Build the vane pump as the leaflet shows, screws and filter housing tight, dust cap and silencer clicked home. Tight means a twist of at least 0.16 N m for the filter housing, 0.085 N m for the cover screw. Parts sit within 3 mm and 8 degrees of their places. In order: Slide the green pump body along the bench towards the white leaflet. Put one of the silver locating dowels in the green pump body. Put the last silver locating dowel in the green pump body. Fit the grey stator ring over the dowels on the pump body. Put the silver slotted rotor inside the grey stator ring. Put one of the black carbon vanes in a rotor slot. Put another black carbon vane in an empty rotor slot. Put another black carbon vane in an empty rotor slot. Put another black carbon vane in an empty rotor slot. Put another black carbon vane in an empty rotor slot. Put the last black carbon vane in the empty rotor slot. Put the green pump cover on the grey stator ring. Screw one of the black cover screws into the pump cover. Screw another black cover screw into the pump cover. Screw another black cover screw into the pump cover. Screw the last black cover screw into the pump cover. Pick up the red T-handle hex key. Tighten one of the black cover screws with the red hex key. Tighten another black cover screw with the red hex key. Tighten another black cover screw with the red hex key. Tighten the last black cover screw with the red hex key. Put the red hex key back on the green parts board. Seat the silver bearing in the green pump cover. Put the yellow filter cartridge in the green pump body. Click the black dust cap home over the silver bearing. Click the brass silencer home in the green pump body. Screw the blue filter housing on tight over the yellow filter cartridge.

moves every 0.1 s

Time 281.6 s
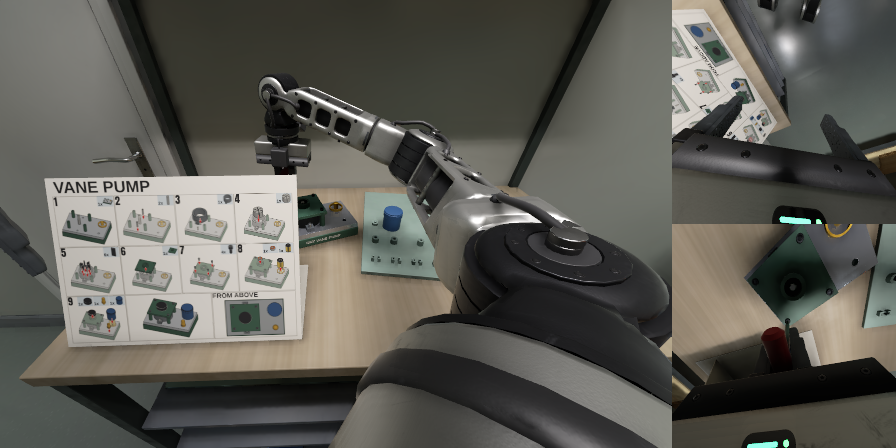C536 R471572376495600500599505489017e535538347 L422541275500600500438500421110e398511212 E448536

R500500500
hold
R500500500500503500500
R500500501500516500500
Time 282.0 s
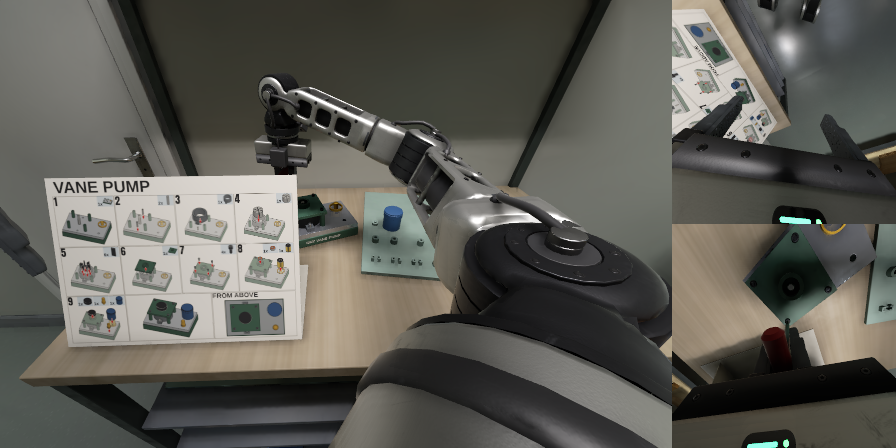C536 R471572376495600500599505486017e536538347 L422541275500600500438500421110e398511212 E448536

R501500501500527500500
R501500501500522500500
hold
hold
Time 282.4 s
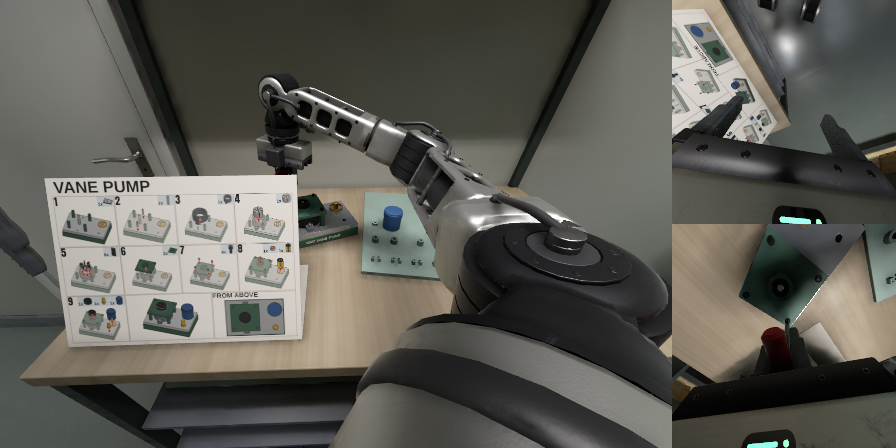C536 R471572377495600502592505460017e536539347 L422541275500600500438500421110e398511212 E448536

hold
R500500500500516499500
R501500500500529499500e501497500
R501500500500523500500
